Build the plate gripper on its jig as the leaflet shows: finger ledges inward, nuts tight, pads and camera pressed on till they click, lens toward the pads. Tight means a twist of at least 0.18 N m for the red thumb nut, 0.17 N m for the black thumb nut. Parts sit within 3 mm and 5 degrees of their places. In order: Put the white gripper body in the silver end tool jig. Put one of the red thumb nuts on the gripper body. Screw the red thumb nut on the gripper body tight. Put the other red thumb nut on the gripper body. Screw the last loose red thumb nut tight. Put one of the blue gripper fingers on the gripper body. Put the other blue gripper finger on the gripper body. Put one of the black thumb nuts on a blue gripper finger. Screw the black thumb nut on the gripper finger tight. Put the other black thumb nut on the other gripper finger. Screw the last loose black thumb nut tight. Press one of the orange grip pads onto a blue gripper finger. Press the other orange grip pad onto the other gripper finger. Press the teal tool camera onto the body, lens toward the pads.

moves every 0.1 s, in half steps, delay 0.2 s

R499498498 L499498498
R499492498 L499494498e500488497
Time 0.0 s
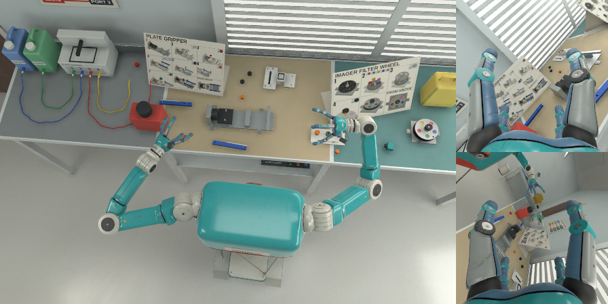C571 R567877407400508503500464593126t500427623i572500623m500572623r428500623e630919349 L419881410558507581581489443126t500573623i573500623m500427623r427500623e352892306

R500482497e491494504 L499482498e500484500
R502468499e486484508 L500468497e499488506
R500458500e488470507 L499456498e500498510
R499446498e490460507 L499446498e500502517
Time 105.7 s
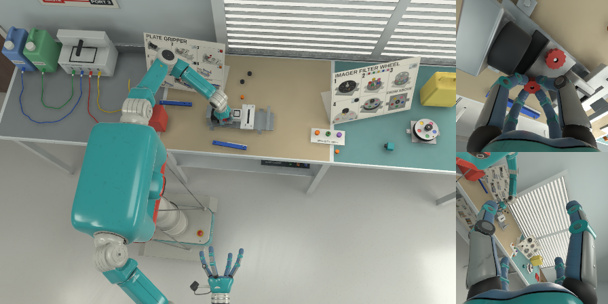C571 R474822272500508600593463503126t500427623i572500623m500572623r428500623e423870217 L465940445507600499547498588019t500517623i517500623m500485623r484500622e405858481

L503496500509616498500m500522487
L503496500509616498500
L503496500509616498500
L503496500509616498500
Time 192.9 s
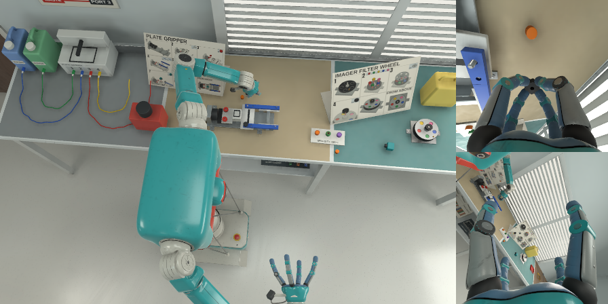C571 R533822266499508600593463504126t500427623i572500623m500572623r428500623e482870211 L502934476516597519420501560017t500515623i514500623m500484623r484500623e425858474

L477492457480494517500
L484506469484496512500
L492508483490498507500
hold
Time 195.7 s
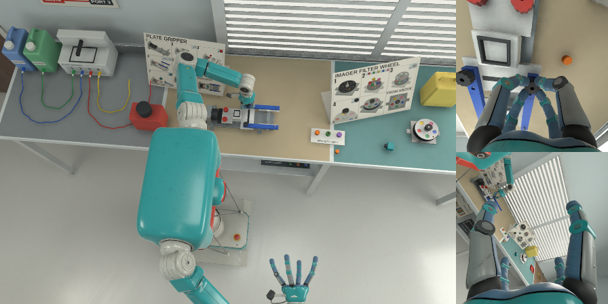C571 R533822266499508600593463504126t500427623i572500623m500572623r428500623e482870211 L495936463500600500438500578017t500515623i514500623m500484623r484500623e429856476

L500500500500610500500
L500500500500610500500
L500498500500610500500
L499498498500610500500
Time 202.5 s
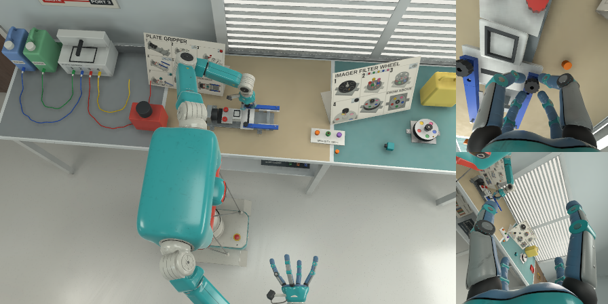C571 R533822266499508600593463504126t500427623i572500623m500572623r428500623e482870211 L495935463500600500417500556031t500522623i523500623m500477623r477500623e427859475

L499498498500550500500t500495500i496500500m500504500r505500500e510476510
L500498500500578500500t500495500i496500500m500504500r505500500
L500498500500598500500t500500499i496500500m500505500r500500499
L500498500500610500500t500501499i495500500m500499500r500500499
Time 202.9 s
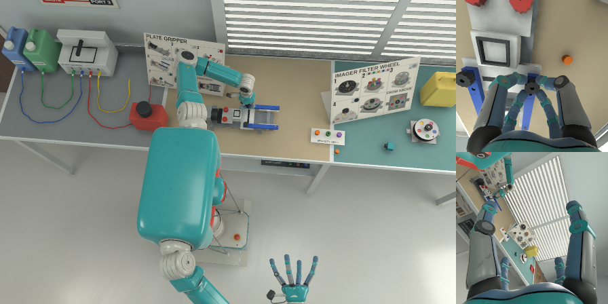C571 R533822266499508600593463504126t500427623i572500623m500572623r428500623e482870211 L495935463500600500437500577021t500516624i518500623m500482623r482500624e430854477

L499498498500610500500t500492496i492500496m500509496r510500495
L500498500500610500500t500485493i485500491m500516491r520500491
L500498500500612500500i484500491m500517491r520500491
L499496498503612500500r518500491
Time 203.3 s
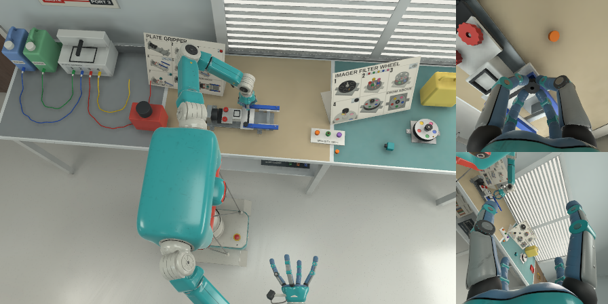C571 R533822266499508600593463504126t500427623i572500623m500572623r428500623e482870211 L494936463500600500512500599019t500516623i516500623m500483623r483500623e434846479

L499496498503612500500t500487494
L499498498500610500500
L499496498498610501500
L499496498501610502500
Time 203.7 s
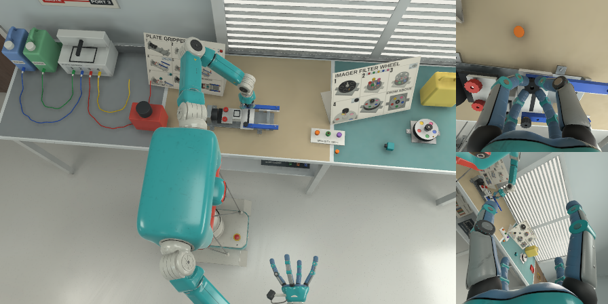C571 R533822266499508600593463504126t500427623i572500623m500572623r428500623e482870211 L495936463500600500582500558018t500515623i516500623m500484623r484500623e439839480

L499498498501610502500t500485492i482500489m500518490r520500489
L499498498500610500500t500487493i484500491m500516491r517500491
L499496498500610500500t500486493i483501491m500517491r518501491
L499496498500612500500t500487493i484501491m500516491r517501491
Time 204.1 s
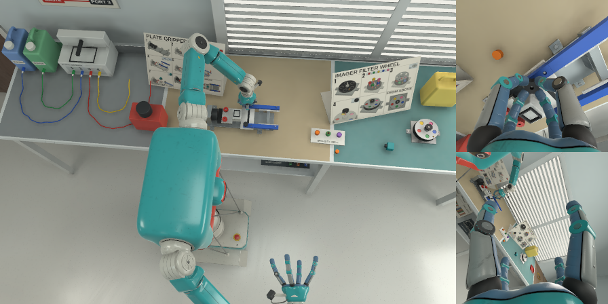C571 R533822266499508600593463504126t500427623i572500623m500572623r428500623e482870211 L495936463499600500598501480018t500515623i516500623m500484623r484500623e444834481

L499498498501610502500t500486493i483501490m500517490r518501490
L499496498503612500500t500487493i484501491m500516491r517501491
L499496498500612500500t500486493i483501490m500518490r518501490
L500498500500610500500t500487493i484501491m500517491r517501491
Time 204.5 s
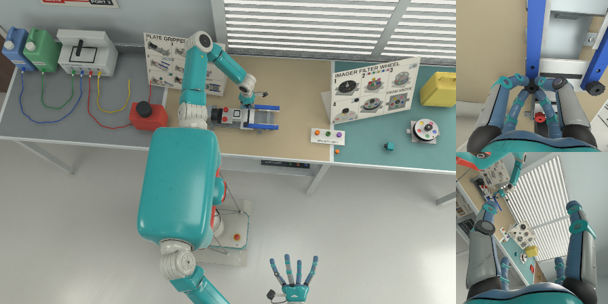C571 R533822266499508600593463504126t500427623i572500623m500572623r428500623e482870211 L495936463499600500552501414018t500515623i516500623m500484623r484500623e447831481

L500496500500610500500i483501490m500518490r518501490
L500496500501612502500t500487494i484501491m500517491r517501491
L500498500503612500500i484501491r517501491
L500496500502612499500i484501491r517501491
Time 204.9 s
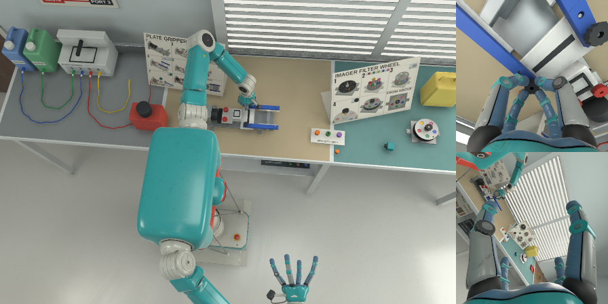C571 R533822266499508600593463504126t500427623i572500623m500572623r428500623e482870211 L495936463500600500472500404018t500515623i515500622m500484623r484500623e450828480

L500496500500610500500i484501491r518501491
L500498500500610500500i484501491r518501491
L500498500500608500500i484501491r518501491
L500496500501590502500t500485492i482501490m500519490r520501489
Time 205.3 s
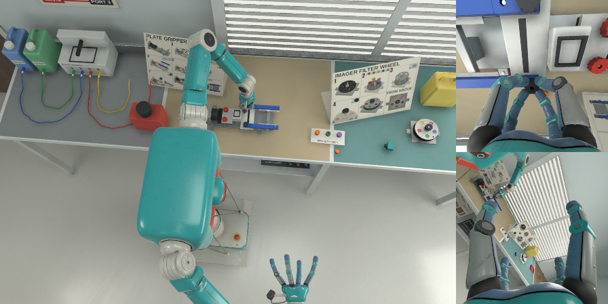C571 R533822266499508600593463504126t500427623i572500623m500572623r428500623e482870211 L494936463500600500410500456018t500515623i515500622m500484623r484500623e451827480

L500498500500566500500t500484491i480501488m499521488r522501487
L502498499500538500500t500485492i482501490m499519490r520501489
Lt500486493i483501491m499517491r519501491
Lt500484492i481501489m499519489r521501489
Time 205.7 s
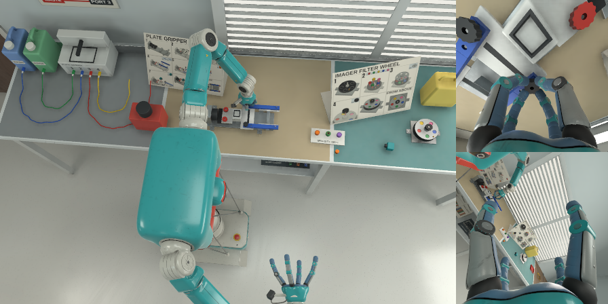C571 R533822266499508600593463504126t500427623i572500623m500572623r428500623e482870211 L494936463500600500401500514017t500515623i515500622m500484622r484500623e452826480

Lt500483490i479501487m499522487r523501486
Lt500486493i483501491m499518491r519501490
L500496500499494498500t500495498i494500497m500506497r507500497
L502496499499484498500t500501500i501500500m500499500r499500500
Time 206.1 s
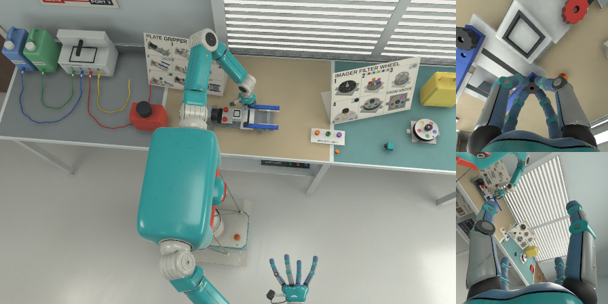C571 R533822266499508600593463504126t500427623i572500623m500572623r428500623e482870211 L494936463500600500401500517017t500515623i515500622m500484622r484500623e452826480

L502498499500468500500t500502500i502500500m500498500r498500500
L500498500500448500500t500503500i503500500m500497500r497500500
L499498498499420498500t500503500i504500500m500496500r496500500
L499498498499400498500t500505499i505500500m500496500r495500500
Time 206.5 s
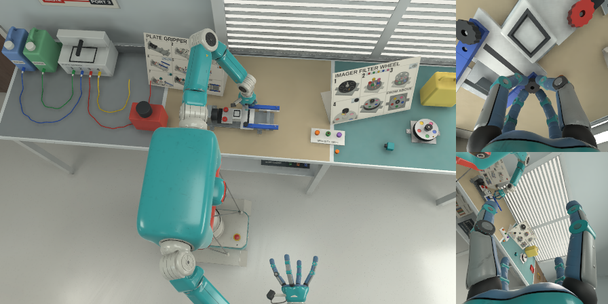C571 R533822266499508600593463504126t500427623i572500623m500572623r428500623e482870211 L495936463500600500400500500022t500518624i517500623m500483623r482500624e452826480

L497498500500392500500t500505498i503500500m500497500
L497498502500388500500t500502499i502500500
L498498501499390498500
L498498501499390498500
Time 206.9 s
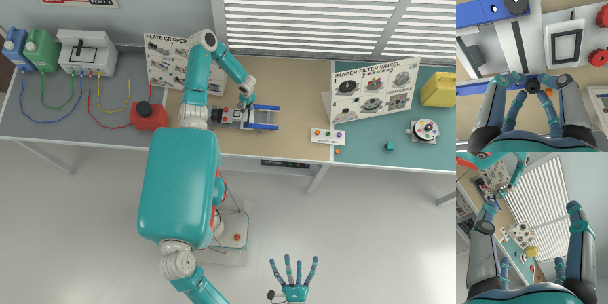C571 R533822266499508600593463504126t500427623i572500623m500572623r428500623e482870211 L495936463500600500426500433031t500523623i522500623m500479623r477500624e451827480

L497498500500388500500m500499500e488516501
L499498498500388500500
L500498500499390498500
L500498500499390498500
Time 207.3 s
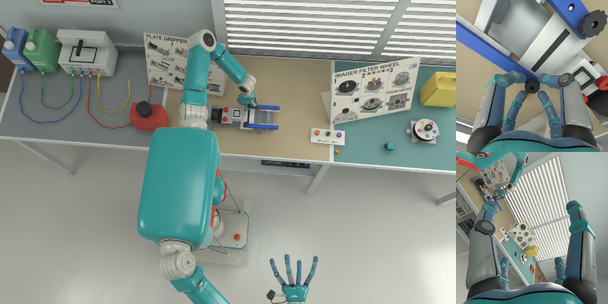C571 R533822266499508600593463504126t500427623i572500623m500572623r428500623e482870211 L495936463499600500500500400032t500523623i522500623m500478623r477500624e448829481

L498498501499390498500
L498498501500390500500
L498498501500388500500
L498498501499388498500
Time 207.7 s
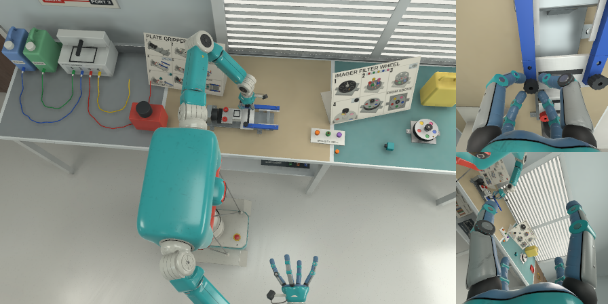C571 R533822266499508600593463504126t500427623i572500623m500572623r428500623e482870211 L495936463500600500574500432032t500523623i522500623m500477623r477500624e446832481

L500498500499390498500e476522501
L499498498500390500500
L497498500500390500500
L497498500500390500500
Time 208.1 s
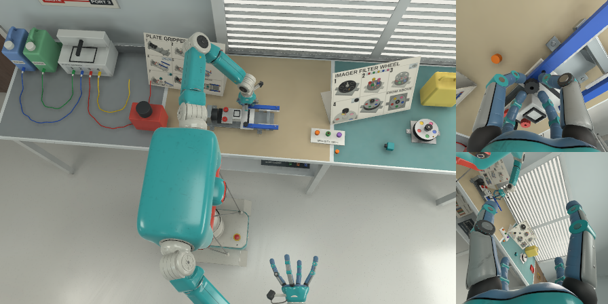C571 R533822266499508600593463504126t500427623i572500623m500572623r428500623e482870211 L495936463500600499600500509032t500523623i522500623m500477623r477500624e442836481

L500496500500390500500
L500496500499388498500
L498498501499390498500
L497500500500388500500
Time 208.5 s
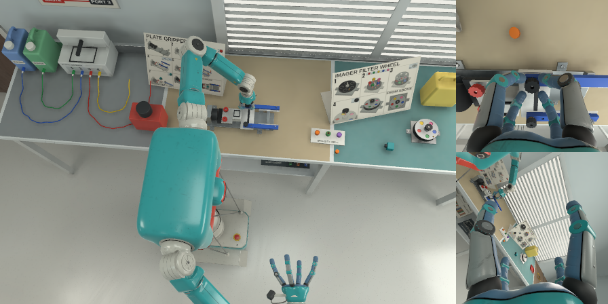C571 R533822266499508600593463504126t500427623i572500623m500572623r428500623e482870211 L495936463500600500561500579032t500523623i522500623m500477623r477500624e437842480

L497498500500390500500
L500498500499390498500
L500498500499388498500
L500498500500392500500
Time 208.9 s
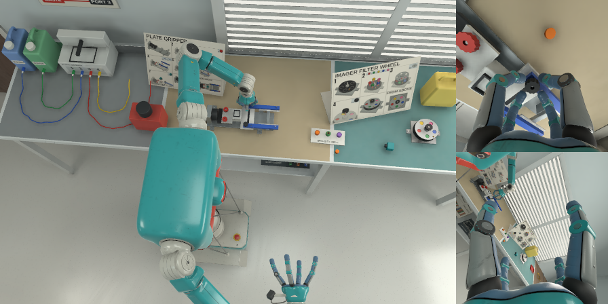C571 R533822266499508600593463504126t500427623i572500623m500572623r428500623e482870211 L495936463500600500483500598032t500523623i522500623m500477623r477500624e431850478

L497498500500414500500
L498498501500436500500e491520492
L498498501500466500500
L500498500500488500500
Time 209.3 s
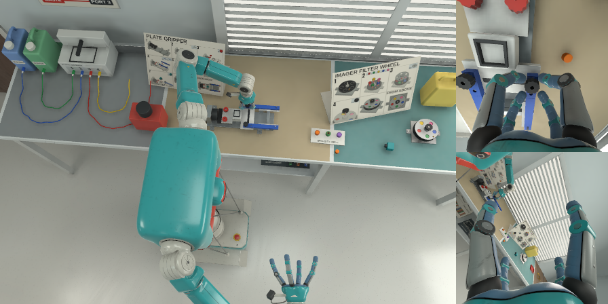C571 R533822266499508600593463504126t500427623i572500623m500572623r428500623e482870211 L495936463500600500422500563032t500523623i522500623m500477623r477500624e428857475

hold
hold
L500498500500506500500t500496500i497500500m500503500r505500499
L500498500500516500500i496500500m500504500r506500499
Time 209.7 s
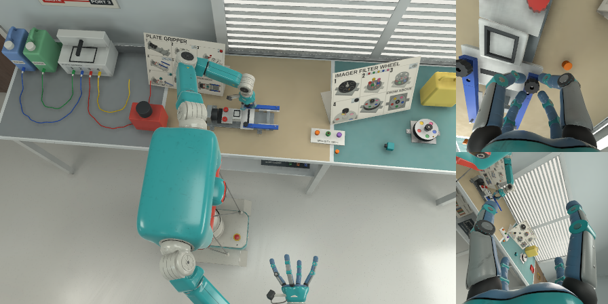C571 R533822266499508600593463504126t500427623i572500623m500572623r428500623e482870211 L495936463500600500416500555032t500523623i522500623m500477623r477500624e428858475

L498496501500532500500t500496500i496500500m500504500
L498496501500552500500t500496500i496500500m500504500r505500500
L499498498500578500500t500496500i496500500m500504500r504500500
L499500498500602500500t500496500i496500500m500504500r504500500
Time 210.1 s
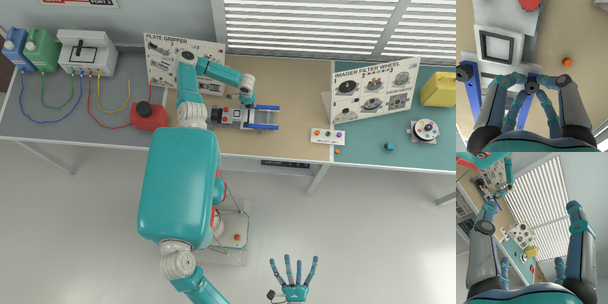C571 R533822266499508600593463504126t500427623i572500623m500572623r428500623e482870211 L495936463500600500427500569025t500519623i519500623m500481623r482500623e429855476

L499498498500612500500t500499500i499500500m500501500r501500500
L499498498500614500500t500494497i491500496m500509496r510500495
L500500500501616502500t500487493i482500490m500518490r519500489e528458511
L500498500501616502500t500483490i477500486m500523486r525500485
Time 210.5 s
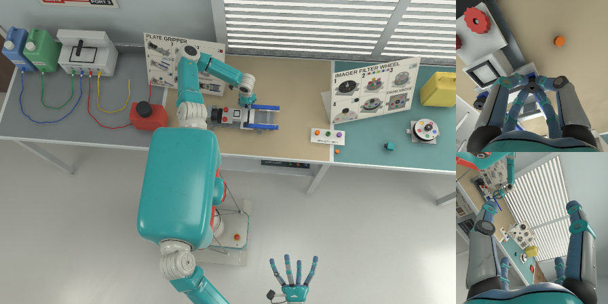C571 R533822266499508600593463504126t500427623i572500623m500572623r428500623e482870211 L495936463500600500494500600021t500517624i517500623m500483623r483500624e433847479

L499498498500616500500t500486492i481500489m500519489r520500488
L499498498500616500500t500489495i485500492m500515492r516500492
L499496498500614500500
L499496498500614500500
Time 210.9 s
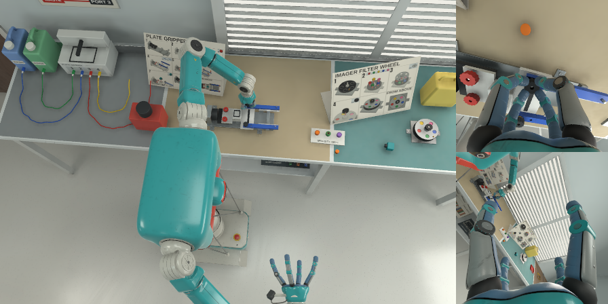C571 R533822266499508600593464504126t500427623i572500623m500572623r428500623e482870211 L495936463500600500572500569018t500515622i516500622m500484622r485500622e439839480

L499498498500616500500t500489494
L499498498500614500500
L499496498501616502500t500488494i483500491m500516492r517500491
L499498498501616502500t500489494i484500491m500515492r516500491
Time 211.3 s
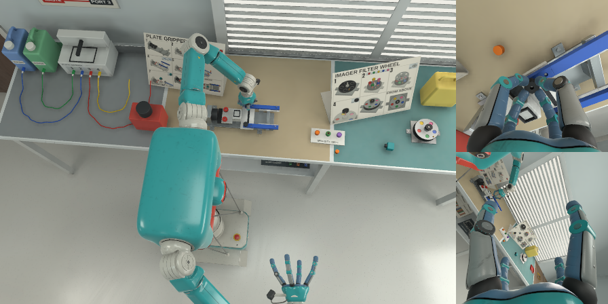C571 R533822266499508600593463504126t500427623i572500623m500572623r428500623e482870211 L495936463500600500600500491018t500516623i516500623m500484622r484500623e444834481

L499498498500614500500t500488493i482500490m500517491r518500490
L499496498500614500500t500486492i480500488m500520489r521500488
L500498500500616500500t500485492i478500487m500522487r523500487
L500498500500616500500
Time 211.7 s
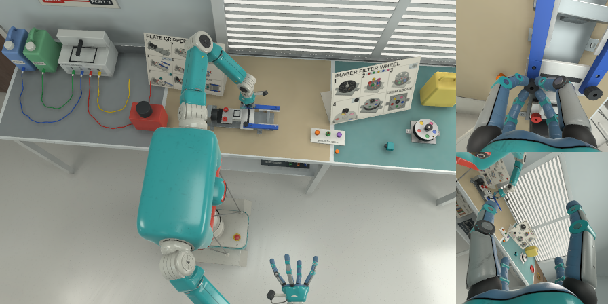C571 R533822266499508600593463504126t500427623i572500623m500572623r428500623e482870211 L495936463499600500558500419018t500515622i516500622m500484622r485500622e447831481

L500496500502616499500
L500496500503616500500t500490495i485500492m500515492r516500492
L500498500501616502500
L500498500500616500500
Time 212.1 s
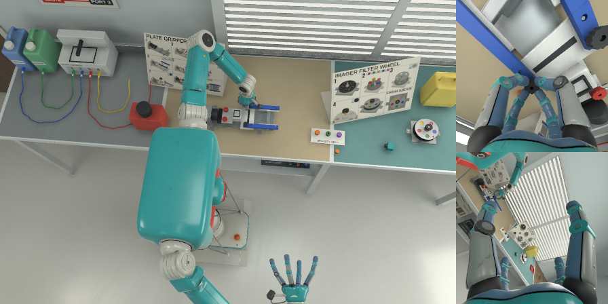C571 R533822266499508600593463504126t500427623i572500623m500572623r428500623e482870211 L494936463500600500476500403018t500515622i516500622m500484622r485500623e450828480

L500496500500616500500
L500498500501610502500
L500498500501592502500
L500496500500568500500t500488494i484500491m500516491r518500490
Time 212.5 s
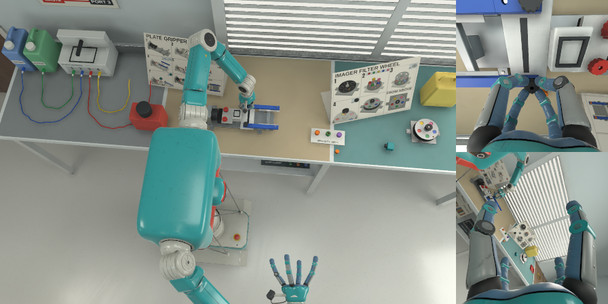C571 R533822266499508600593463504126t500427623i572500623m500572623r428500623e482870211 L494936463500600500411500455018t500515622i516500622m500484622r484500623e451827480

L500498500500538500500t500489494i485501492m500515492r517501491
hold
Lt500488494i484501491m500516491r518501490
Lt500489494i485501492m500515492r517501491
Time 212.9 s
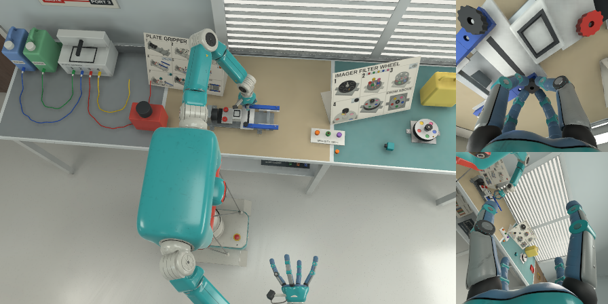C571 R533822266499508600593463504126t500427623i572500623m500572623r428500623e482870211 L494936463500600500400500495018t500516623i516500622m500484622r484500623e452826480

Lt500492496i488500495m500511495r513500494
L499496498499494498500t500497498i496500498m500504498r504500498
L499496498499486498500t500501500i501500500m500499500r499500500
L500498500500470500500t500502500i502500500m500498500r498500500
